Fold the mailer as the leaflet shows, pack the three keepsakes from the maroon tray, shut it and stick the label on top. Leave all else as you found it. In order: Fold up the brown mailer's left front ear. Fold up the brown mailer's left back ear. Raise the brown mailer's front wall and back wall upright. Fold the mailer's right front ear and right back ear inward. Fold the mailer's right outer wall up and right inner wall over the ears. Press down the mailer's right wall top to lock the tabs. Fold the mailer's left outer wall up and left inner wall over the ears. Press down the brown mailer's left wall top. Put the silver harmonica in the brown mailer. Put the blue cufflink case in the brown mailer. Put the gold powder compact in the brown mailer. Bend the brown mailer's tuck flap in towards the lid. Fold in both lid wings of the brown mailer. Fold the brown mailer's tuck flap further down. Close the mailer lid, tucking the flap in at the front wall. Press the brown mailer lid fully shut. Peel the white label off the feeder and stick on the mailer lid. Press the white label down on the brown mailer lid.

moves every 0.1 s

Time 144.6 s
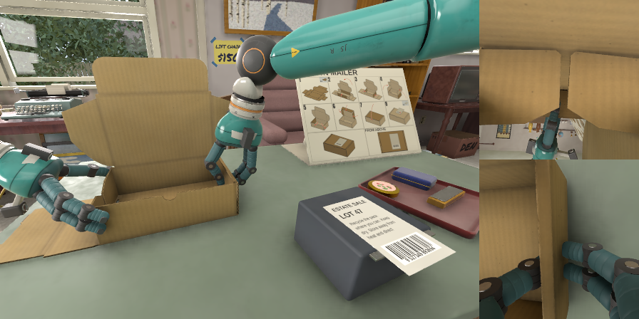C523 R489551341472596510591523535004t500488644i512509644m488509644e573483306 L440551324581553526468502595126t500584638i512423643m488419640e379493240

R499504499499499503500t500518491i500489496m500488495
hold
Rt500520489i500488496m500487495
L500500500500500500500
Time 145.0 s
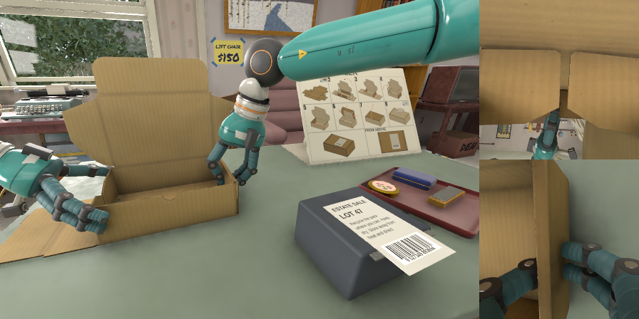C523 R489551341470595510590525536004t500488644i512509644m488509644e574484305 L440551324581553526468502595126t500584638i512423643m488419640e379493240

Rt500521488i500487495m500486495
L500501501
Rt500523487i500486494m500485494
R499504499
Rt500525486i500485494m500484493 L500500500
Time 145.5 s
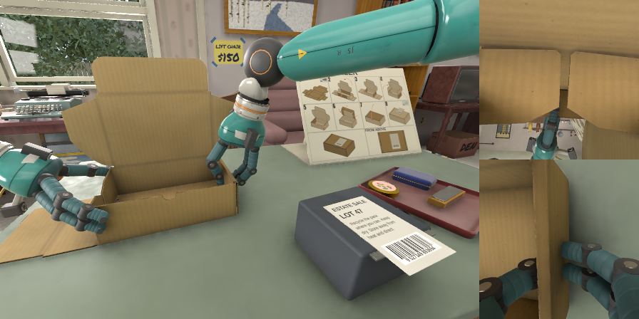C523 R489551341470595510590525536004t500488644i512508644m488509644e574484305 L440550324581553526468502595126t500584638i512423643m488419640e379493240

hold
Rt500526484i500484493
Rt500527484m500483493
hold
Rt500524486i500486494m500485494 Lt500488505i500521506m500502501
R499504499500501498500t500521489i500489496m500488496 Lt500499500i500502501m500501500
R499503499501501497500t500519490i500491497m500490496 L498500499t500501499i500499500m500499499
R499503499500500498500t500517491i500492498m500491497 L493498497501501500500t500502498i500498500m500497498
